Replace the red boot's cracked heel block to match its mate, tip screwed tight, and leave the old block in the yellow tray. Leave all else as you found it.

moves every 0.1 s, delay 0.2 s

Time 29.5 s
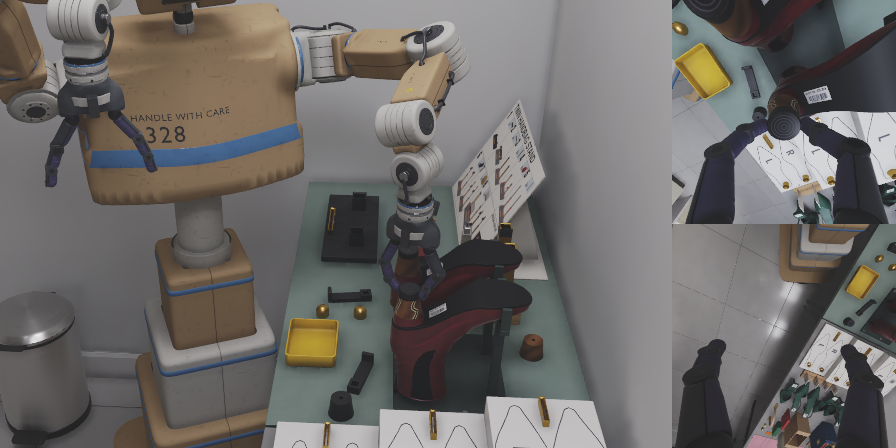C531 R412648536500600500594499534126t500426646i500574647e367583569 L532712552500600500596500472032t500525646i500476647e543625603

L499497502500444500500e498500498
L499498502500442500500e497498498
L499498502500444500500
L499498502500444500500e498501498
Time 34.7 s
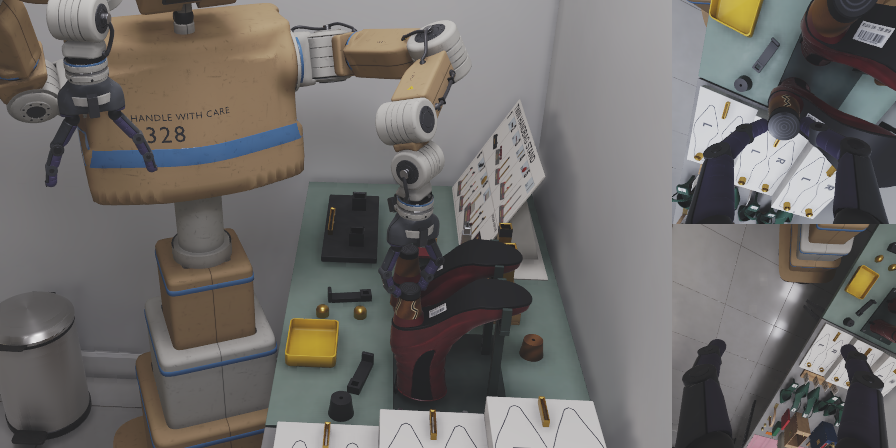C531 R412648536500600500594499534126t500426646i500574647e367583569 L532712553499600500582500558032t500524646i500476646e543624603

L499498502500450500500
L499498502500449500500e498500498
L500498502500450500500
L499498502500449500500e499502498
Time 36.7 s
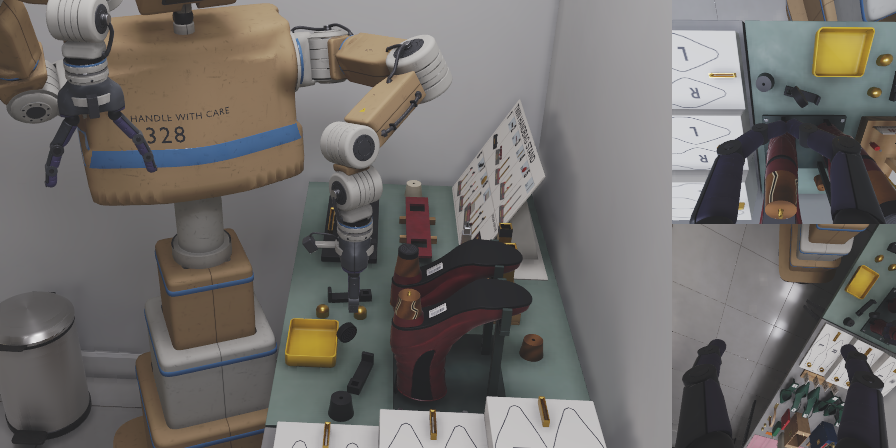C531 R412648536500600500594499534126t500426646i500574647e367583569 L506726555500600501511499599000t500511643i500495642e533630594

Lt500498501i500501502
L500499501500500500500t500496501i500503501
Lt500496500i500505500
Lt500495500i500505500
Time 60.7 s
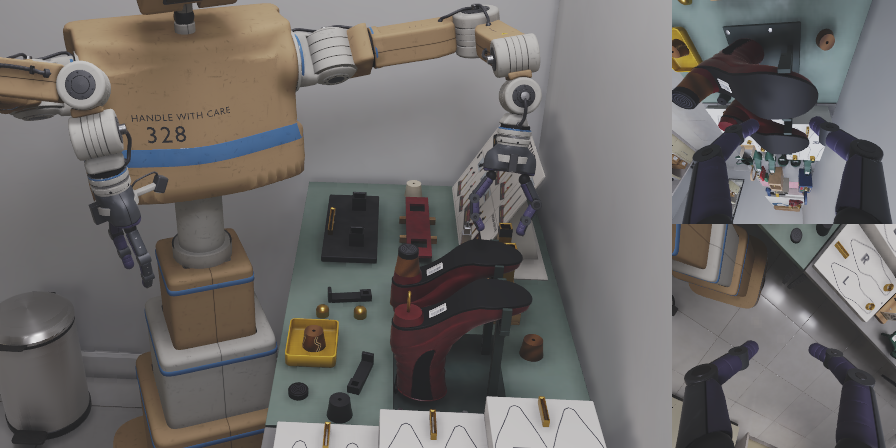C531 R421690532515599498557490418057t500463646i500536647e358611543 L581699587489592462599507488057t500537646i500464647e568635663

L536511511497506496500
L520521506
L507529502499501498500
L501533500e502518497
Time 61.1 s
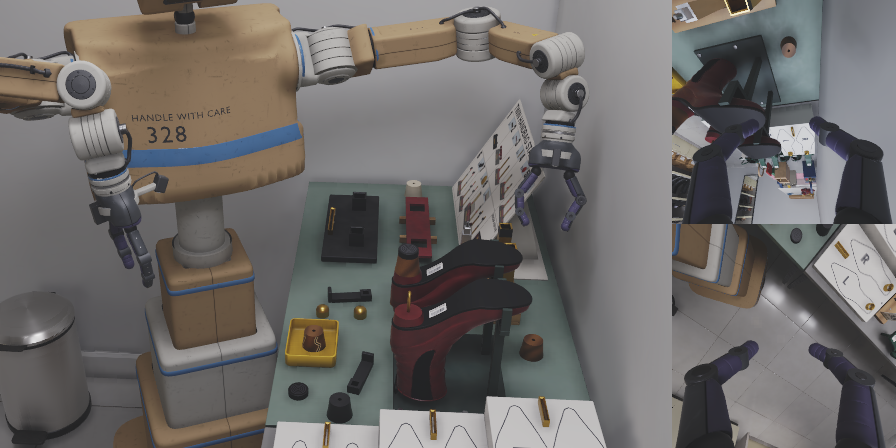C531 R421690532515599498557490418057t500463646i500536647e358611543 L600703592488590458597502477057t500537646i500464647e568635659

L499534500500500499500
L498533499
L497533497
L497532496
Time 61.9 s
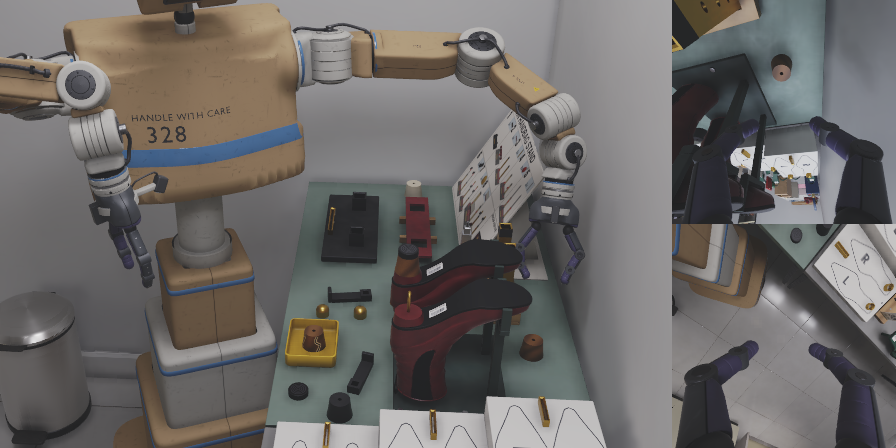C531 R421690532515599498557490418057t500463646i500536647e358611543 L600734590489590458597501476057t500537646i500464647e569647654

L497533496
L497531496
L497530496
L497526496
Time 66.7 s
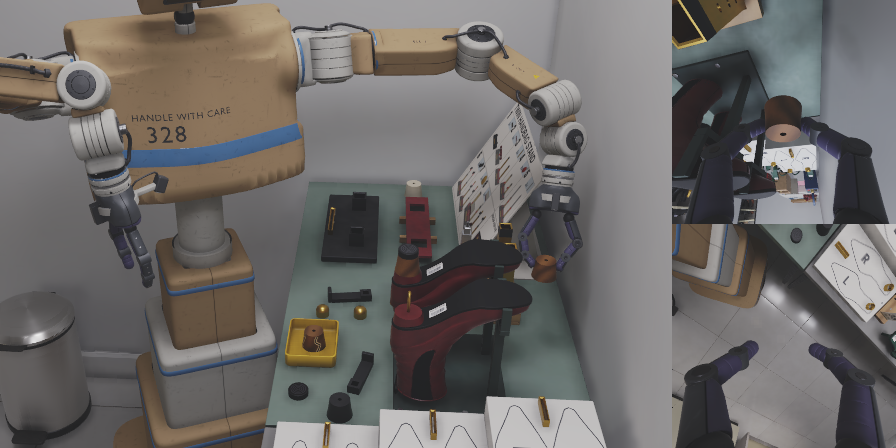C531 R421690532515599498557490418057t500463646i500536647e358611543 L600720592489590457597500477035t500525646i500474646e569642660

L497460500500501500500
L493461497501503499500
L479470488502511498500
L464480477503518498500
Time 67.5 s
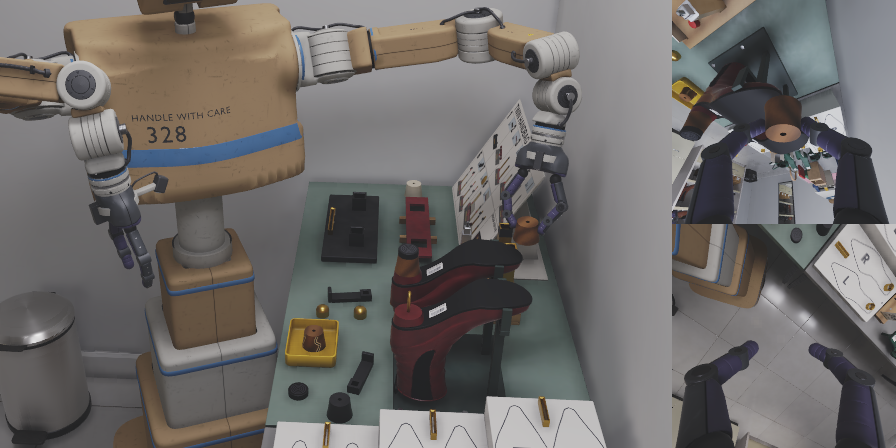C531 R421690532515599498557490418057t500463646i500536647e358611543 L581698580480593468584499445035t500525646i500474646e567631649

L447497467501527501500
L447499468500527502500
L446502469499527503500
L448506473498525504500
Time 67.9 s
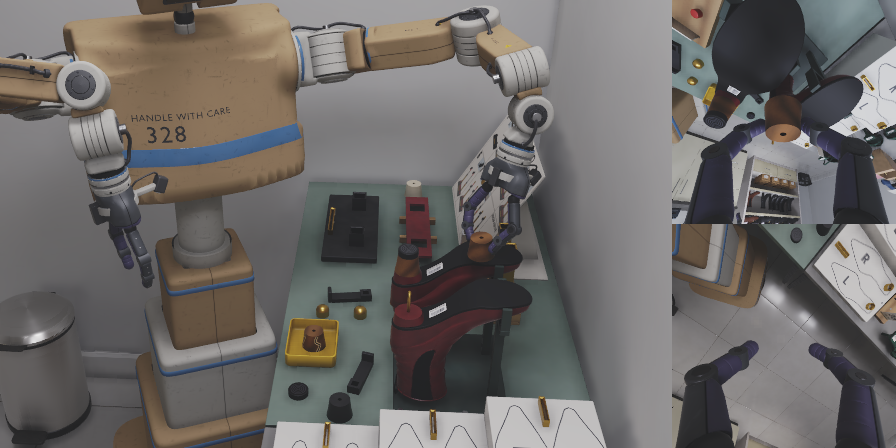C531 R421690532515599498557490418057t500463646i500536647e358611543 L559698565469593481554501416035t500525646i500474646e562626630

L453508478498522504500
L460508483498519503500
L469507488498515503500
L478505492498510502500
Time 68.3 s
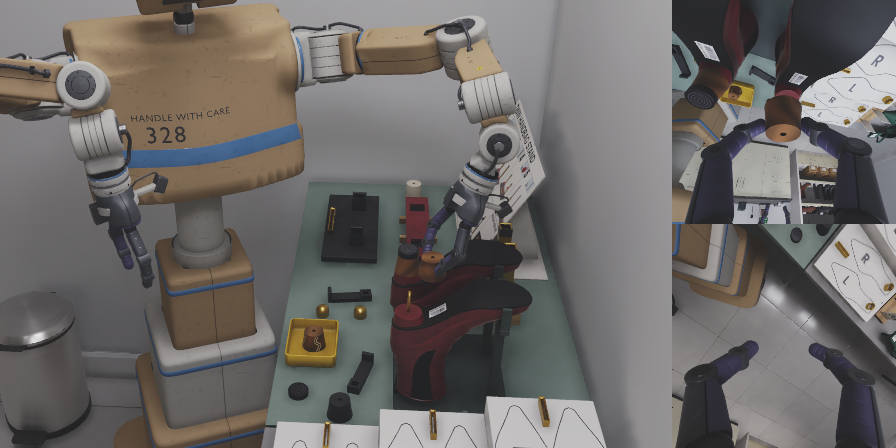C531 R421690532515599498557490418057t500463646i500536647e358611543 L538702555459591492523501403035t500525646i500474646e554627615

L488502497499505501500
hold
hold
hold
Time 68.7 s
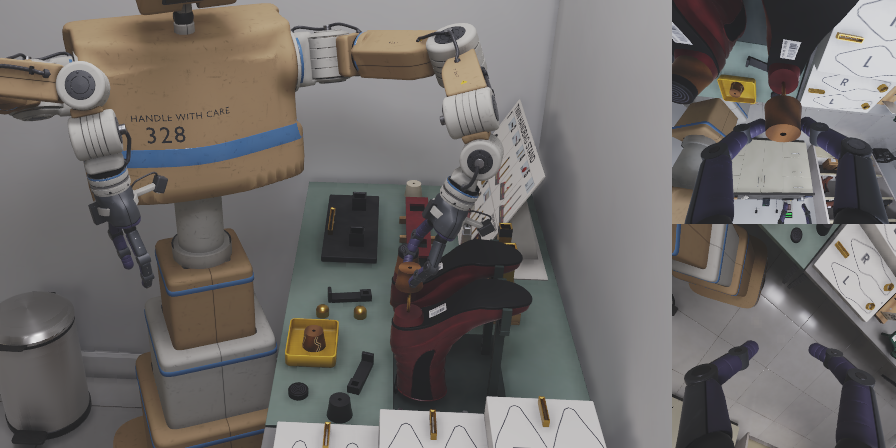C531 R421690532515599498557490418057t500463646i500536647e358611543 L532703553457590495513500401035t500525646i500474646e552628611

hold
hold
L499499502
L499500502
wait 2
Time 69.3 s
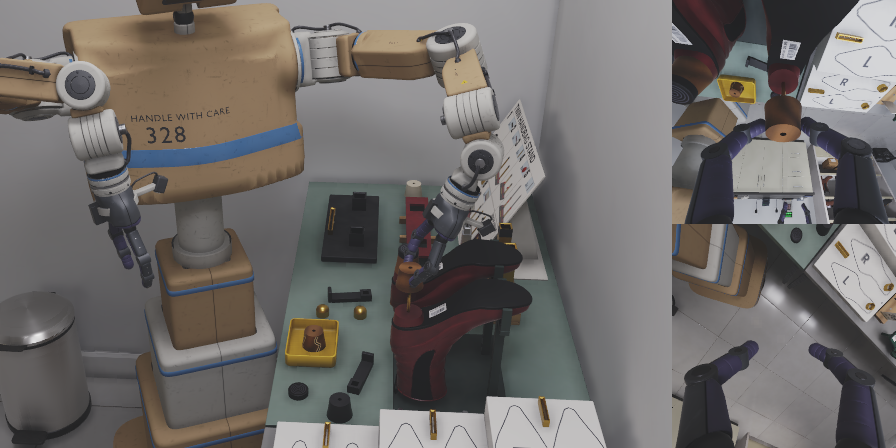C531 R421690532515599498557490418057t500463646i500536647e358611543 L533704553457590494513500401035t500525646i500474646e552628611

hold
L498499501
L498501501
L499503500
L499504501
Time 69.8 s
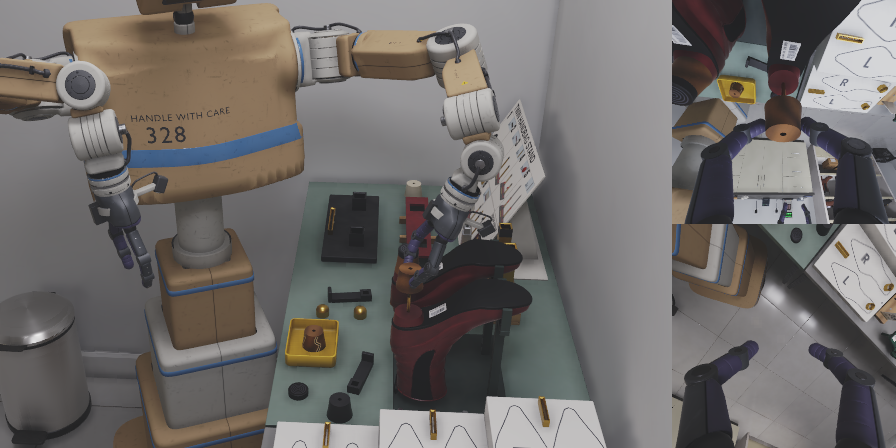C531 R421690532515599498557490418057t500463646i500536647e358611543 L533704553457590494513500401035t500525646i500474646e552629611

L498504502
L498503502
L499503501
L499504501
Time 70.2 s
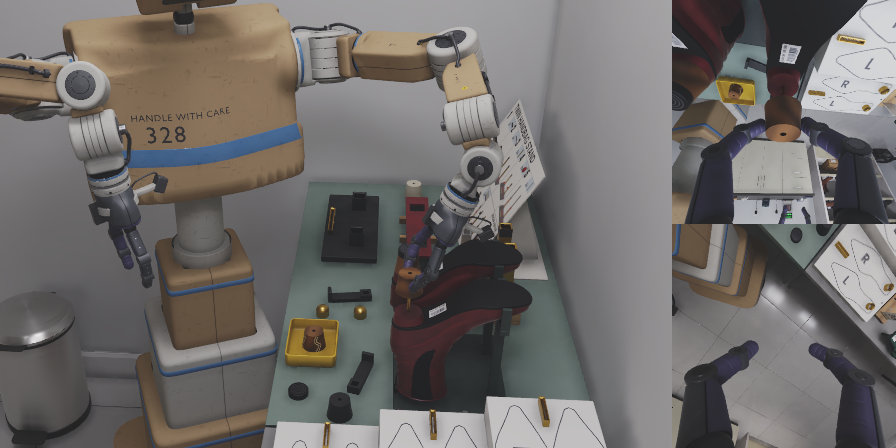C531 R421690532515599498557490418057t500463646i500536647e358611543 L533707552457590495513500401035t500525646i500474646e552630611

L498504501
L498504502
L499504502
L499503501
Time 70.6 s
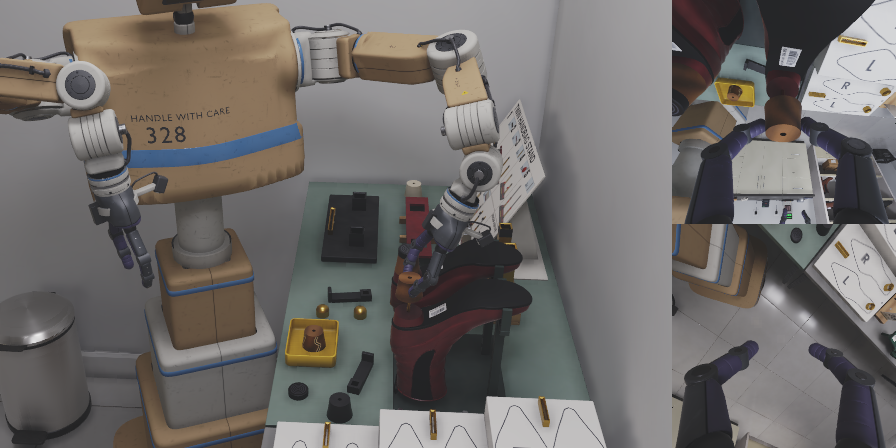C531 R421690532515599498557490418057t500463646i500536647e358611543 L532709552457590495513500401035t500525646i500474646e552631610

L499503501
L498504502
L498504502
L499503501
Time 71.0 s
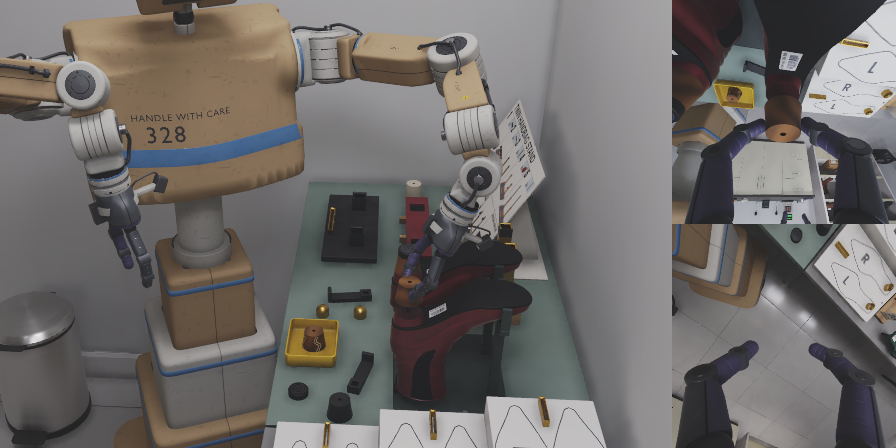C531 R421690532515599498557490418057t500463646i500536647e358611543 L533711552457590495513500401035t500525646i500474646e552633610

L499503501
L498504501
L498504502
L499504502
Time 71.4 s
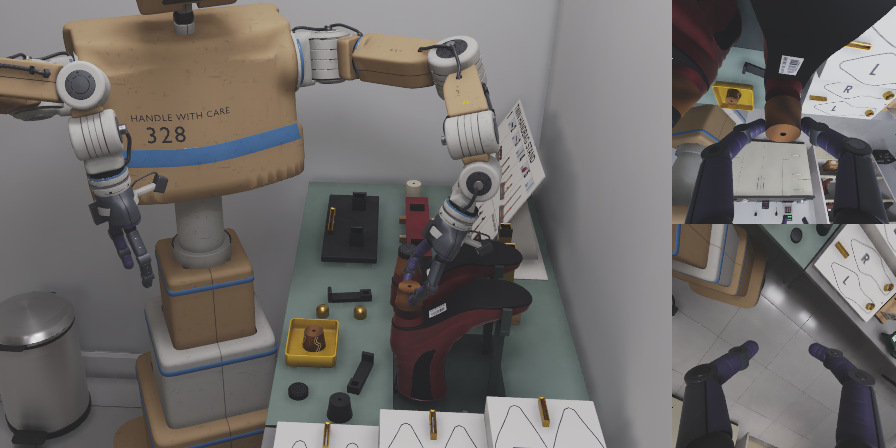C531 R421690532515599498557490418057t500463646i500536647e358611543 L533714552457590494513500401035t500525646i500474646e552634610

L499504502
L498504501
L498503501
L499503501
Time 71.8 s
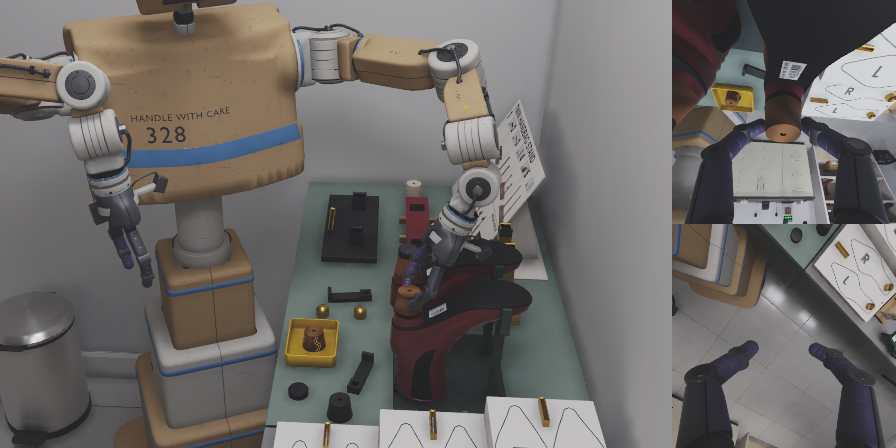C531 R421690532515599498557490418057t500463646i500536647e358611543 L533716552457590495513500401035t500525646i500474646e552635610

L499503501
L498504502
L498503502
L499498501
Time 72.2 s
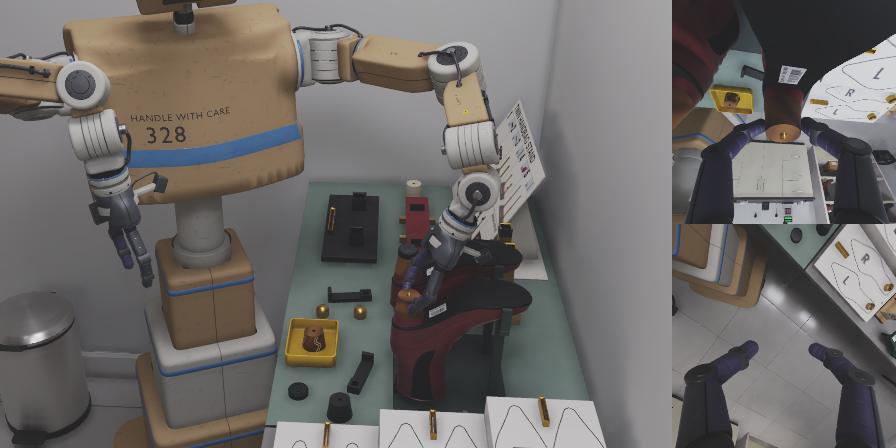C531 R421690532515599498557490418057t500463646i500536647e358611543 L533718552457590494513500401035t500525646i500474646e552636610

hold
hold
L498499502
hold
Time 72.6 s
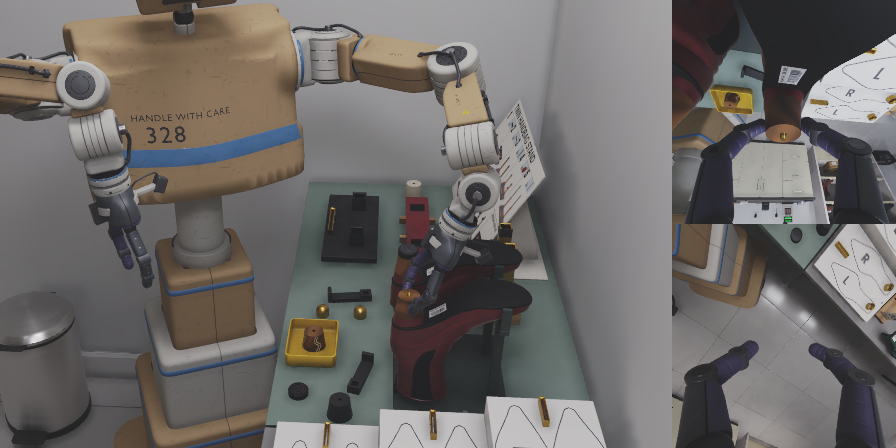C531 R421690532515599498557490418057t500463646i500536647e358611543 L533717552457590495513500401035t500525646i500474646e552636609

hold
Lt500485496i500523492
Lt500493498i500511497
Lt500501500i500499500
L498496501500499500500t500502500i500497500
L497484501t500504500i500496500
L491472499502497499500t500508500i500492500
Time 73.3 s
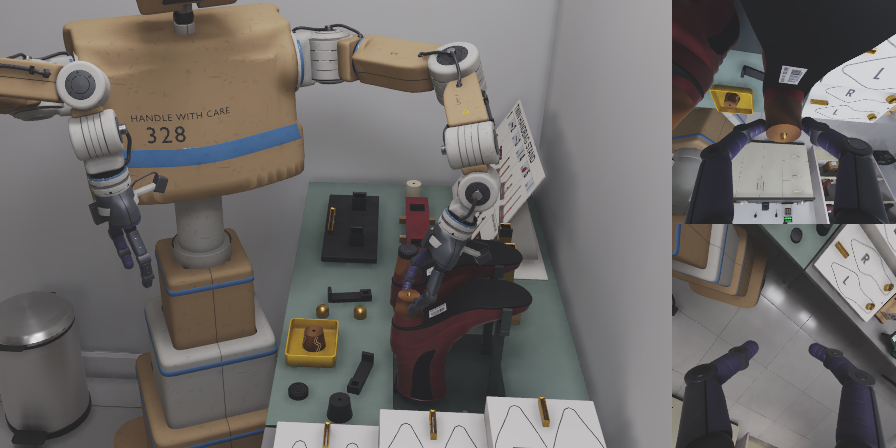C531 R421690532515599498557490418057t500463646i500536647e358611543 L533717552457590494514500401038t500527646i500473646e552636610

L472477491508486497500i500494500
L453493484514475494500
L444509483517469492500
L445521486516466491500e465510467
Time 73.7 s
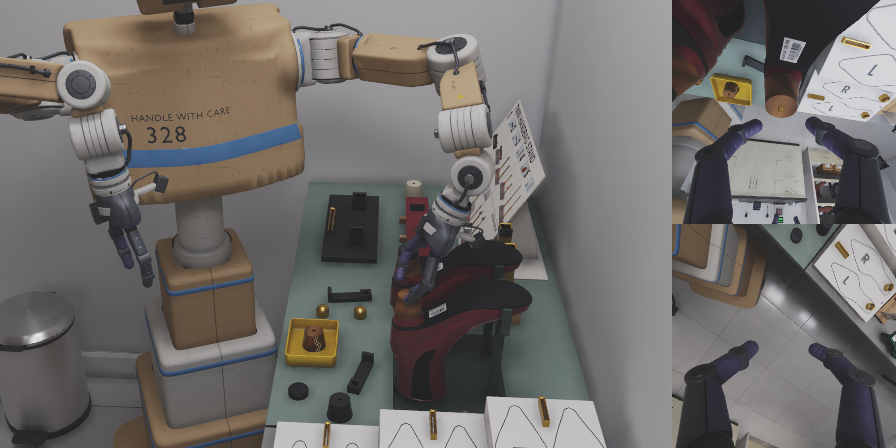C531 R421690532515599498557490418057t500463646i500536647e358611543 L525710549461592496529508405052t500534646i500466646e548633605

L452534495513464491500e472518475
L460544505511464490500e477527480
L466551512509463490500
L472551514506465490500
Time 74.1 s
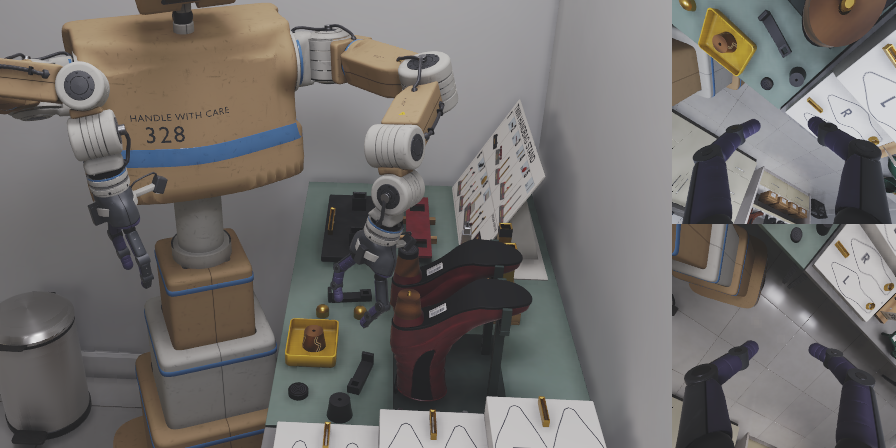C531 R421690532515599498557490418057t500463646i500536647e358611543 L503722545475597500573519435053t500535646i500465646e535641594

L473551515504466491500
L474551515503466491500
L477544513502470492500
L480537511501475493500
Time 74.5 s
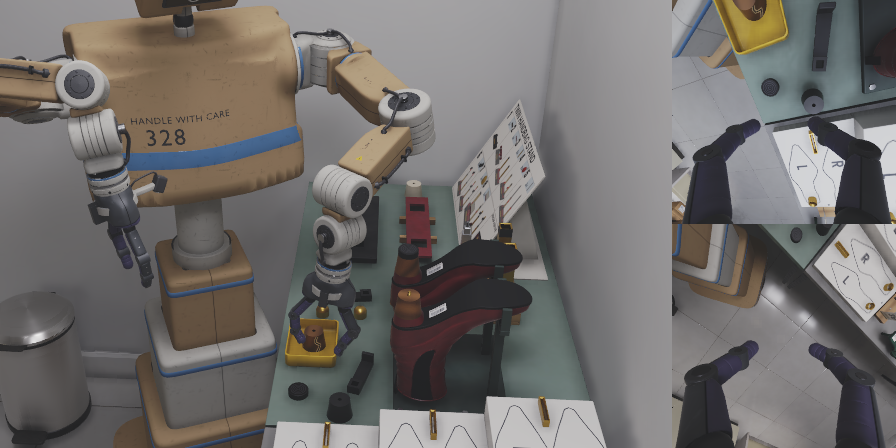C531 R421690532515599498557490418057t500463646i500536647e358612544 L490745550489599501598511482053t500535646i500465646e526657589

L485528509500481495500
L489520507499486496500
L495510505499493498500
hold
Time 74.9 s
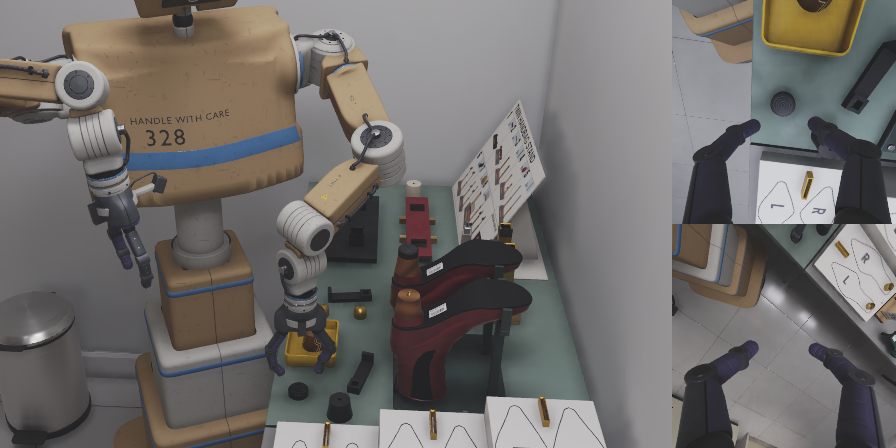C531 R421690532515599498557490418057t500463646i500536647e358612544 L483761554499600500599501517053t500535646i500465646e516667588

L501499501500500500500
hold
hold
L500498502
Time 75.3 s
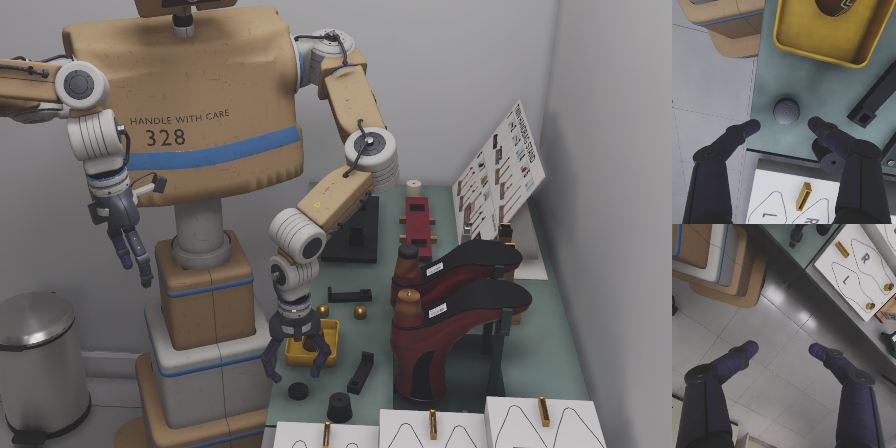C531 R421690532515599498557490418057t500463646i500536647e358612544 L482763555500600500598500521053t500535646i500465646e515668588

hold
L501504502t500498500i500503500
L502513502t500492499i500511499
L502519502t500497500i500504500
L501517502t500491499i500513498
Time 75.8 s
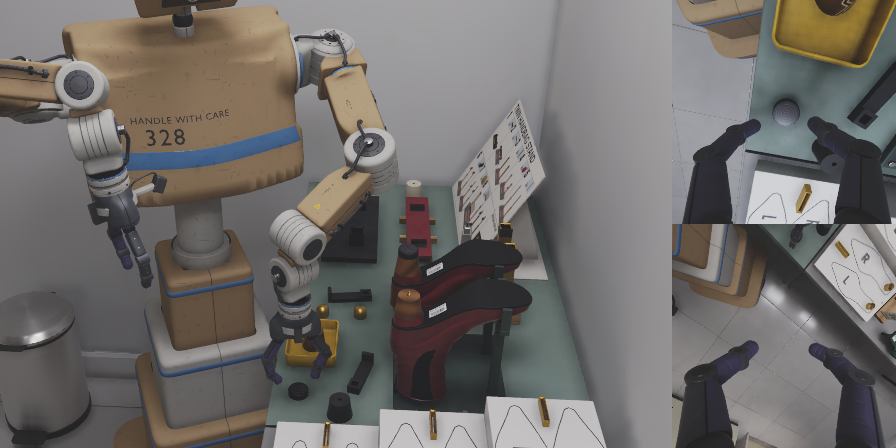C531 R421690532515599498557490418057t500463646i500536647e358612544 L482766555500600500598500521048t500533646i500469646e515670589

L501511503t500502501i500496501
L501504502
Lt500505500i500492501
Lt500502500i500497500
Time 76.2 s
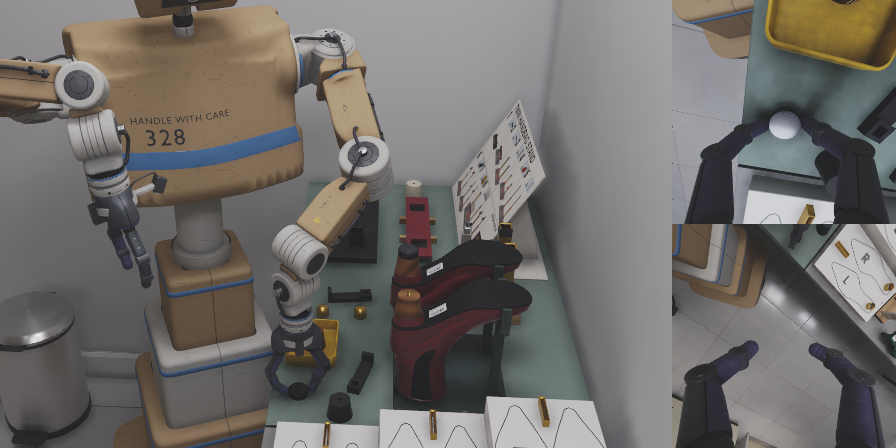C531 R421690532515599498557490418057t500463646i500536647e358612544 L483771555500600500598500521043t500530646i500471646e513673589

Li500499500
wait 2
L501499501
hold
L501498502
hold
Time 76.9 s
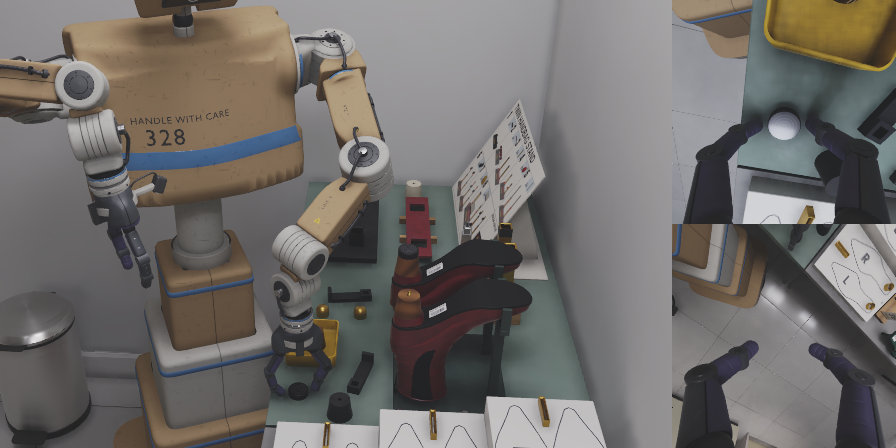C531 R421690532515599498557490418057t500463646i500536647e358612544 L483771555500600500598500521048t500532646i500468646e513673590

hold
Lt500495500i500505500
L500499501500499500500
Lt500495500i500505500
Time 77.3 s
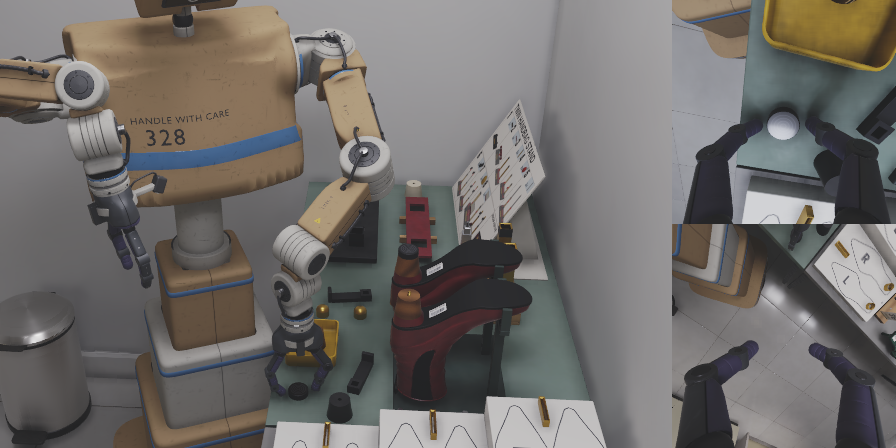C531 R421690532515599498557490418057t500463646i500536647e358612544 L483771555500600500598500521046t500531646i500469646e513673590

Lt500495500i500505500
Lt500495500i500505500
Lt500498500i500501500
L501499502500499500500t500496498i500507498
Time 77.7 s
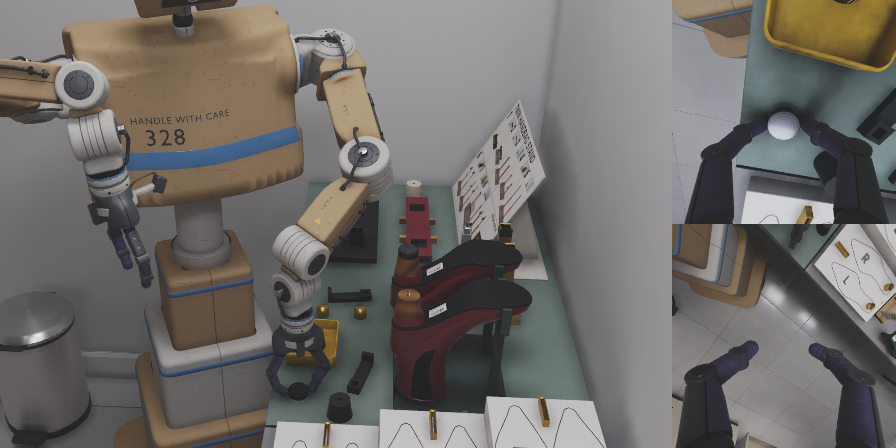C531 R421690532515599498557490418057t500463646i500536647e358612544 L483771555500600500598500522035t500525646i500474647e513673590

L501496502t500491497i500515496
L501483502t500487495i500520493
L504468501500498500500
L513456502502488498500t500487496i500519493e513474495
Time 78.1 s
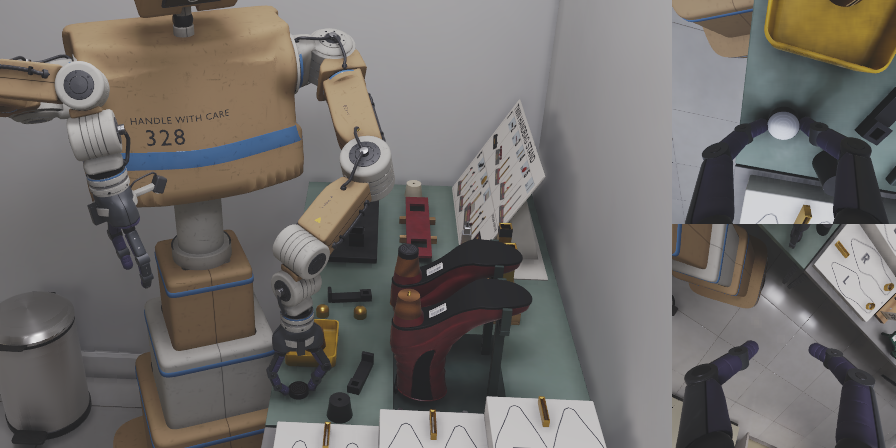C531 R421690532515599498557490418057t500463646i500536647e358612544 L483768556500600500597500523033t500524646i500475646e515672589

L522449503504478496500e512461493
L528446503504471495500i500519494e512451494
L533446503504468493500e509446497
L533447504504467492500e504447498
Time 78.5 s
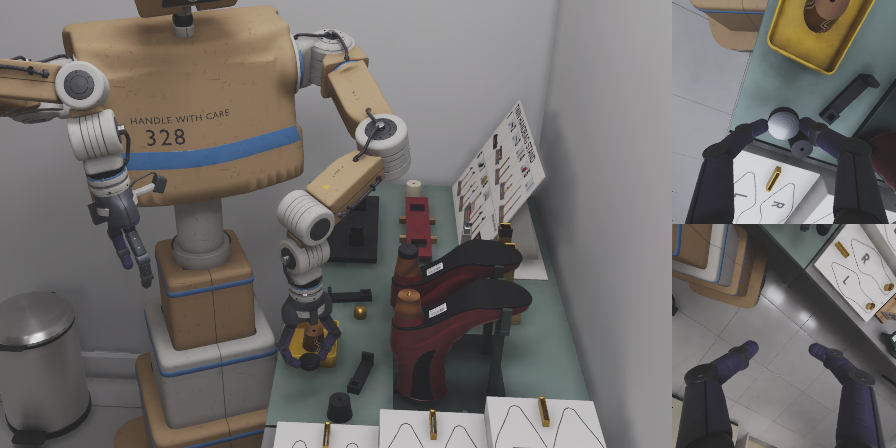C531 R421690532515599498557490418057t500463646i500536647e358612544 L492748556505600504587494549032t500524645i500476646e522656588

L533447504504467492500e500449502
L533447503503467491500e497450505
L534447503502466490500e490451506
L534446504502466489500e486453508
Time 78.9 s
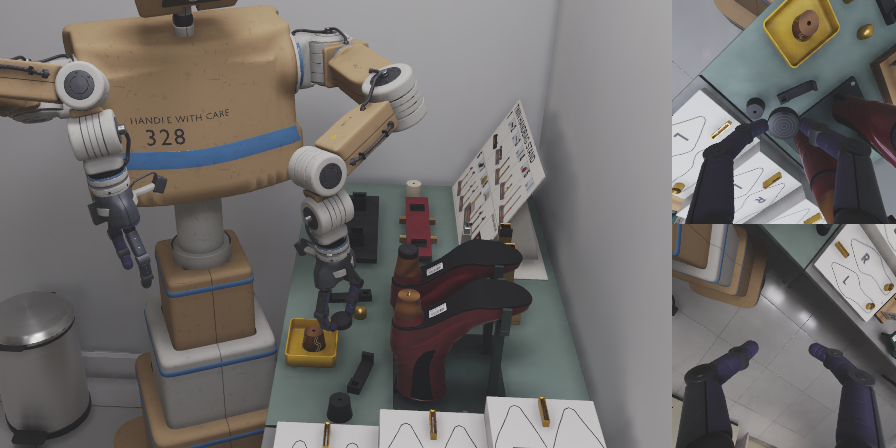C531 R421690532515599498557490418057t500463646i500536647e358612544 L506726557512598512552483584032t500524645i500476646e524633589

L534449503500467490500e484458509
L535456500496465492500e495470511
L535467498492463495500e511484513
L530488495488467502500
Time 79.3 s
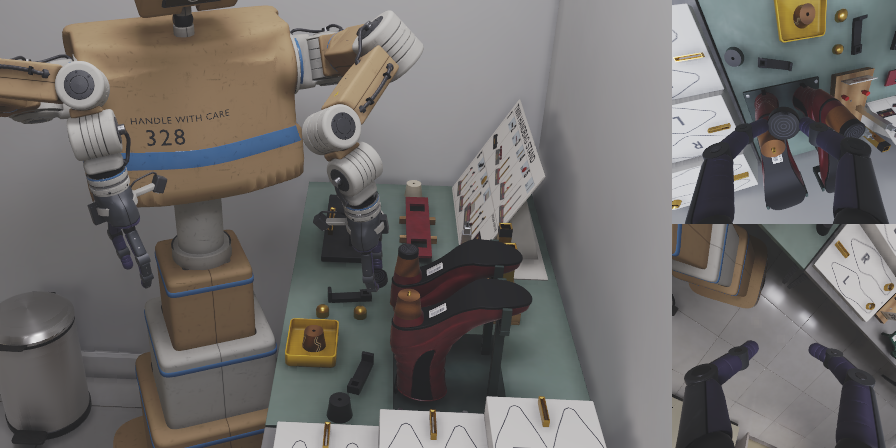C531 R421690532515599498557490418057t500463646i500536647e358612544 L521704557518597519501481598032t500524645i500476646e521615594

L523507493485475507500
L516515493487482509500
L509514495490488508500
L503508498494493504500
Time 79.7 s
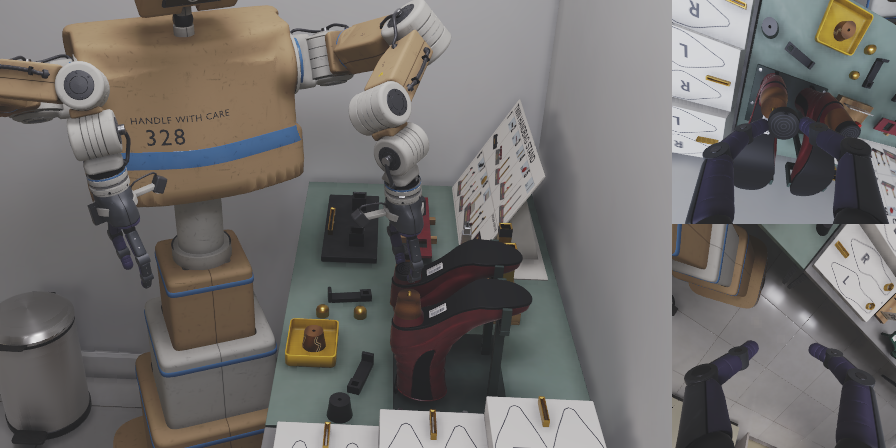C531 R421690532515599498557490418057t500463646i500536647e358612544 L532705554504600505462497593032t500524645i500476646e536617602

L500501500497498501500
hold
hold
L499499501
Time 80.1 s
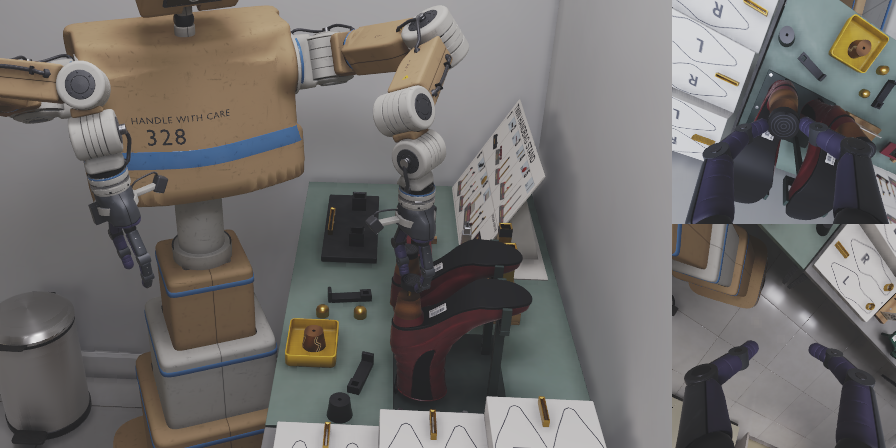C531 R421690532515599498557490418057t500463646i500536647e358612544 L533707553500600500457500590032t500524645i500476646e541619604

hold
L498499501
L498500501
hold
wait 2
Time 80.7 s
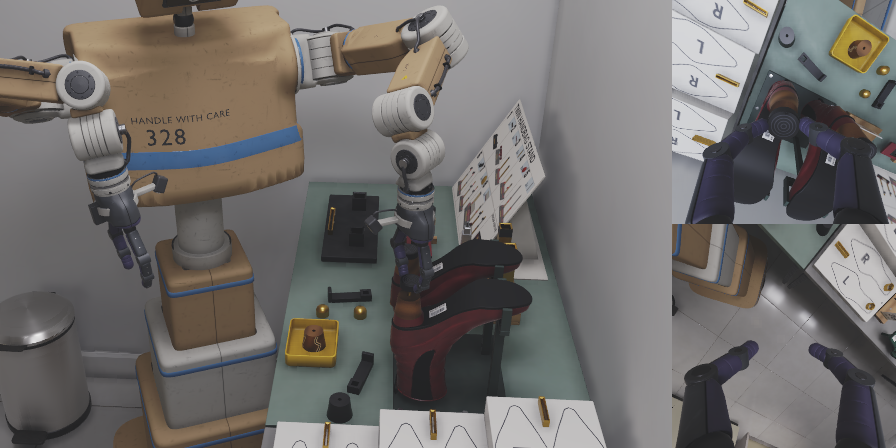C531 R421690532515599498557490418057t500463646i500536647e358612544 L532707553500600500457500590032t500524645i500476646e541619604

L499499502
L498501501
L498503501
L499503501
L500502501
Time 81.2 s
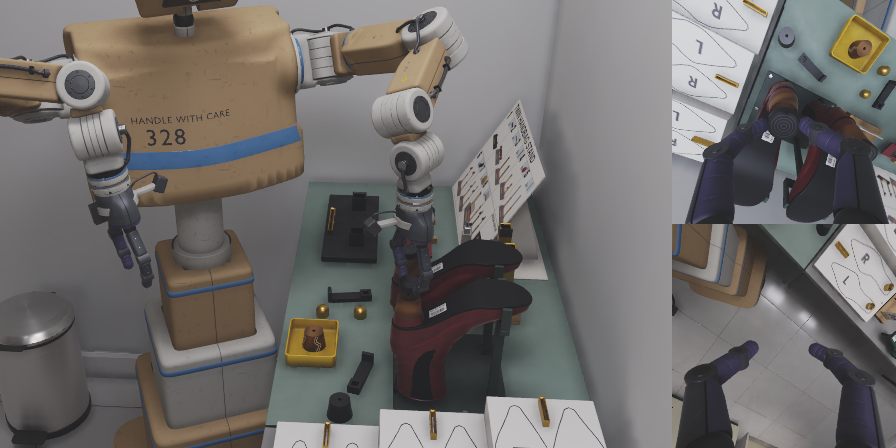C531 R421690532515599498557490418057t500463646i500536647e358612544 L532708553501600500457500590032t500524645i500476646e541620604

L500502502
L499502502
L499502501
L499502501
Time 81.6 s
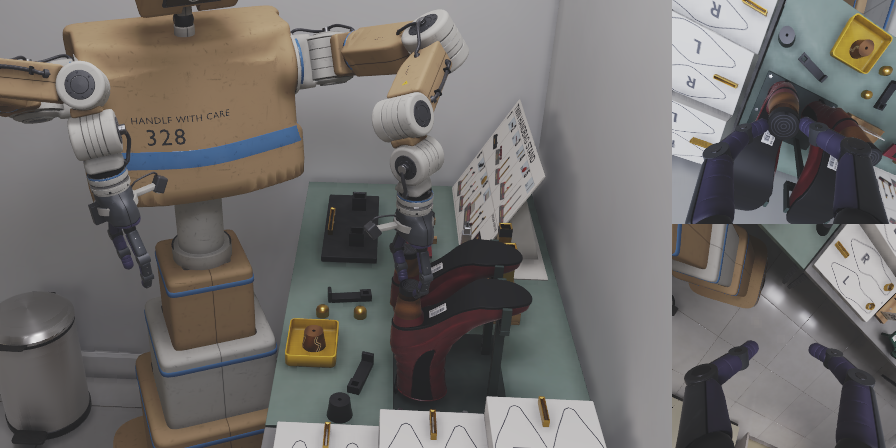C531 R421690532515599498557490418057t500463646i500536647e358612544 L532710553500600500457500590032t500524645i500476646e541621604

L499502502
L499502502
L499502502
L499502502
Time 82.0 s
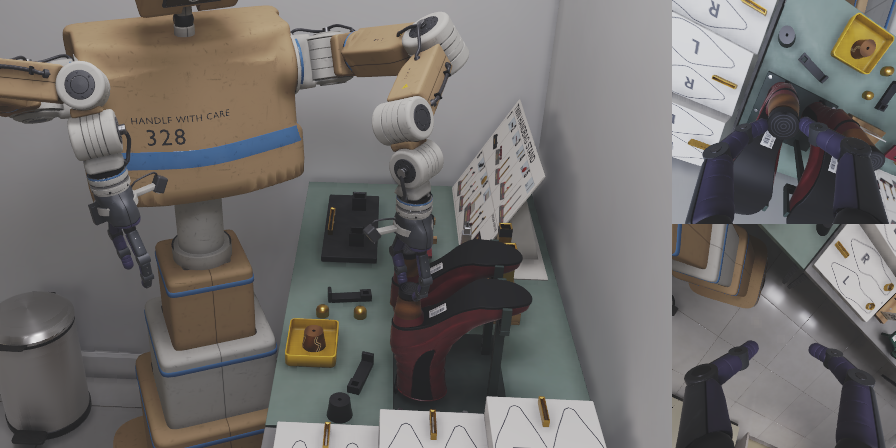C531 R421690532515599498557490418057t500463646i500536647e358612544 L532711553501600500457500590032t500524645i500476646e541621603

L499498501
hold
hold
hold
hold
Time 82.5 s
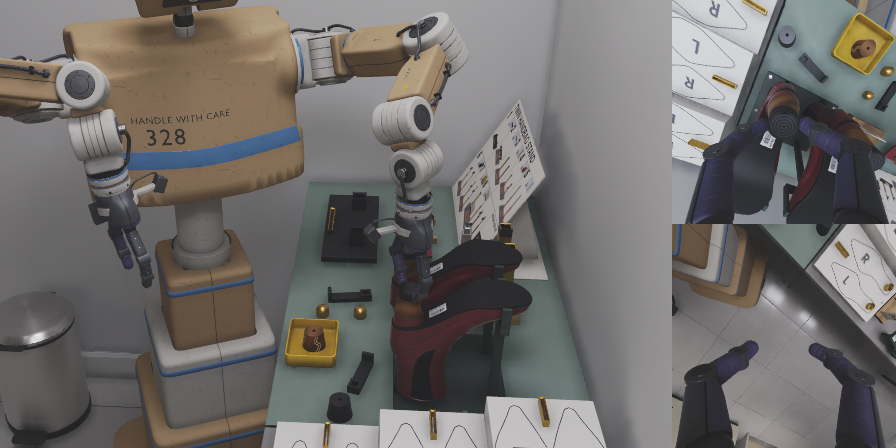C531 R421690532515599498557490418057t500463646i500536647e358612544 L532711552501600500457500590032t500524645i500476646e541622603

hold
L499499502500523500500
L499499502500547500500e497500497
L499499502501556500500
L499499502501556500500e497501497
L499499502500556500500e499504497
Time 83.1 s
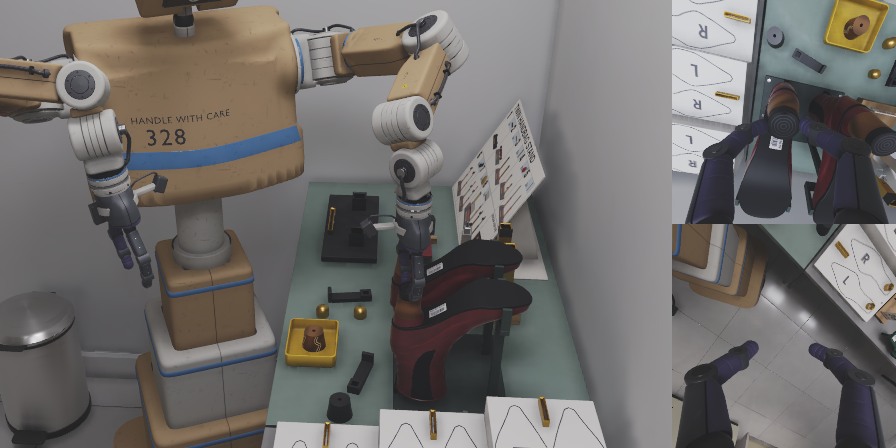C531 R421690532515599498557490418057t500463646i500536647e358612544 L532711553501600500500500600032t500524645i500476646e541620603

L499499502500556500500
L499499502501557500500e497502497
L499499502501557500500
L499500502500557500500e498502497
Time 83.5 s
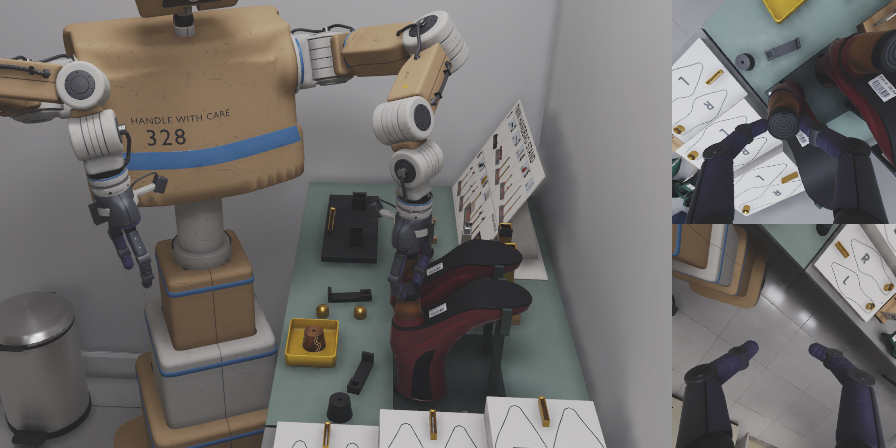C531 R421690532515599498557490418057t500463646i500536647e358612544 L532711553500600500575500566032t500524645i500476646e541621603

L499499502500556499500e499502498
L499499503500557499500
L499500502500556500500e498503497
L499499502500555500500
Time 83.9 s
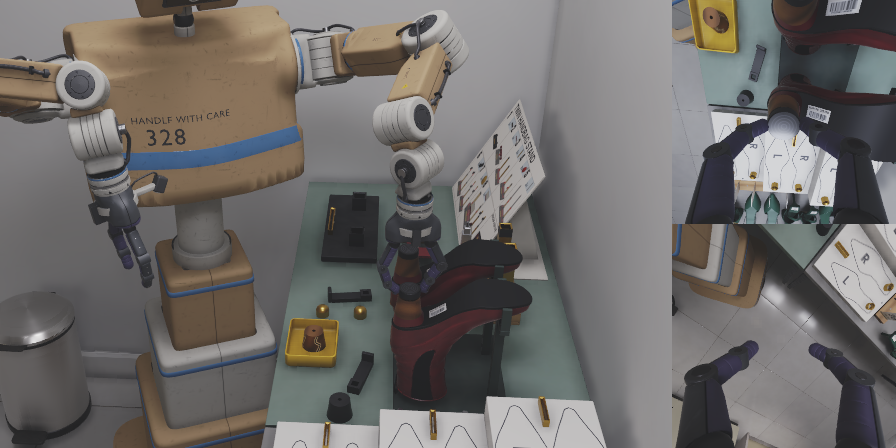C531 R421690532515599498557490418057t500463646i500536647e358612544 L532711553501600500599499486032t500525646i500476646e541620604

L499499503500556500500e499503497
L499500502500557499500
L500500502500557499500e498503497
L500499502500557500500e499505497
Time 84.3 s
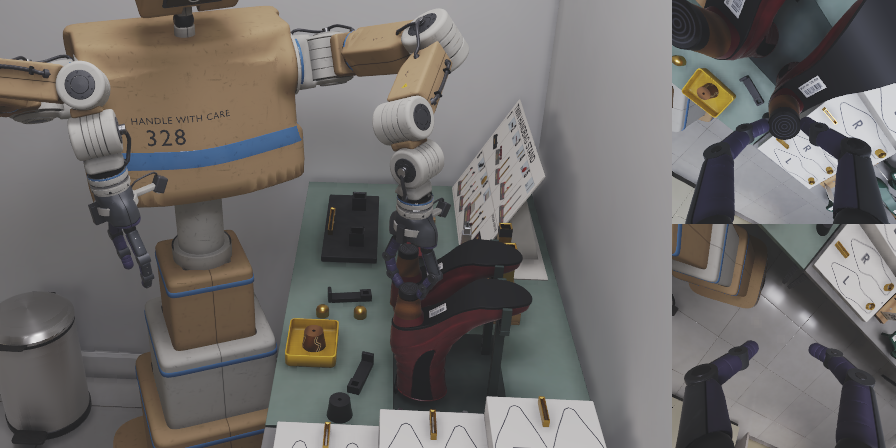C531 R421690532515599498557490418057t500463646i500536647e358612544 L532711553500600500556500417032t500525646i500477646e541620604

L500500502500555500500e499504497
L500500502500556500500e499503497
L499499502500556500500e499504497
L499500502500556500500
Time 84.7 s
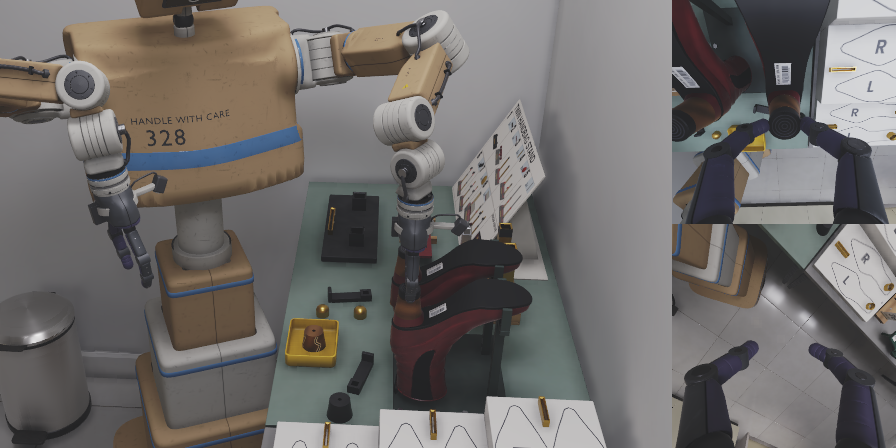C531 R421690532515599498557490418057t500463646i500536647e358612544 L532711553500600500475500403032t500525646i500477646e541621604

L499500502500556500500e498502498
L499499502500557500500
L499500502500556500500e499504497
L499500502500556500500
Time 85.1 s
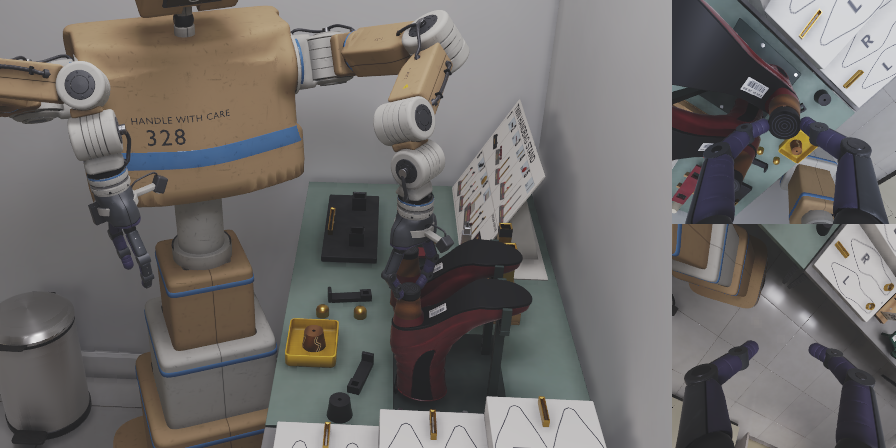C531 R421690532515599498557490418057t500463646i500536647e358612544 L532711553500600500411500455032t500525646i500477646e541621604

L499500502500553500500
L499499502500533500500
L499499502500511500500
hold
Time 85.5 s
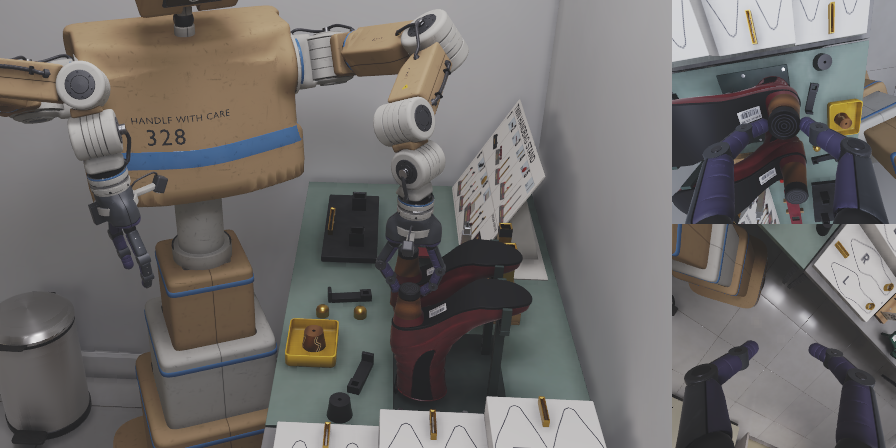C531 R421690532515599498557490418057t500463646i500536647e358612544 L532711552500600500405500531032t500524646i500476646e540620604

hold
Lt500493498i500510497
L500500502500499500500t500499500i500501500
Lt500502500i500498500
L500499502500495500500t500504500i500496500
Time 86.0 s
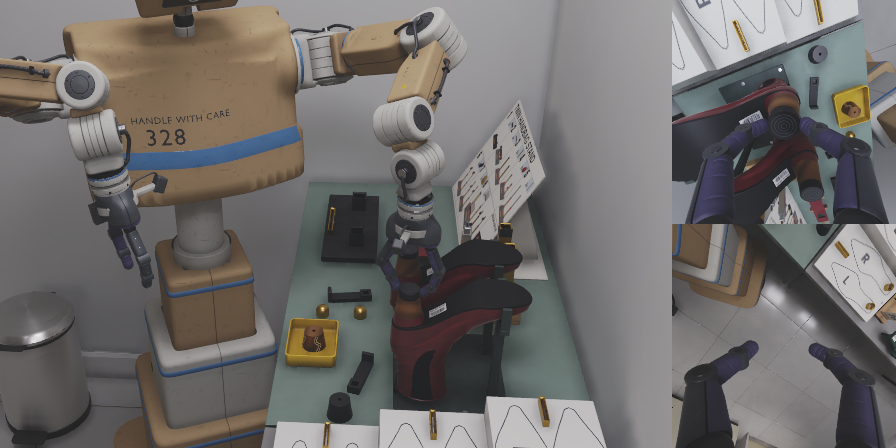C531 R421690532515599498557490418057t500463646i500536647e358612544 L532711553500600500406500535033t500525646i500475646e540620604

L500499502500475500500t500504500
L499499501500454500500
L499499501500445500500
L499499501500443500500t500501500i500499500
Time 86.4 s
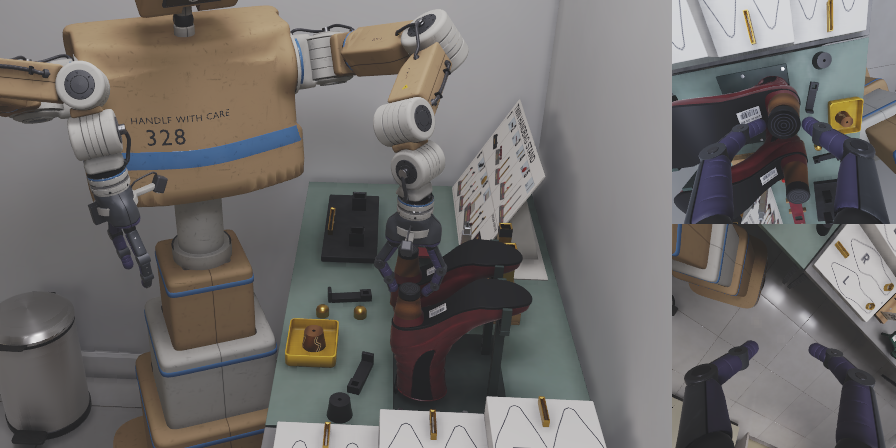C531 R421690532515599498557490418057t500463646i500536647e358612544 L532712553500600500400500499041t500529646i500472646e541621604

L499499501500442500500
L500499501500441500500e500505498
L500499502500443500500
L499498502500443499500e497500497
